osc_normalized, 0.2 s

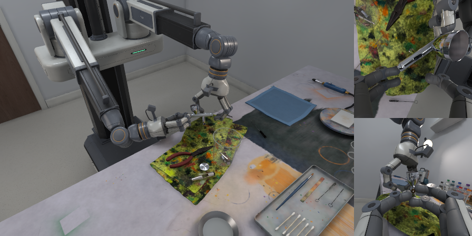R 681 28 67, 45 87 21, 81 -50 32, 0, tips 0 -10 131, 12 11 133, -12 -1 127. L 691 103 43, 4 -20 -98, -93 -35 4, 44, tips 0 31 129, 12 -31 131, -12 -30 131. Camera 1149 -351 543, -65 44 -62, 59 81 -3

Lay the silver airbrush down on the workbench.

[0.007, 0.000, 0.001, -0.044, -0.036, 0.000, 1.00, 0.000, 0.000, 0.000, 0.000, 0.000, 0.000, 0.000, 0.000, 0.000, -0.048, 0.044, 0.070, -0.070, -0.073, 0.138, 0.29, 0.000, 0.000, 0.000, 0.000, 0.000, 0.000, 0.000, 0.000, 0.000]
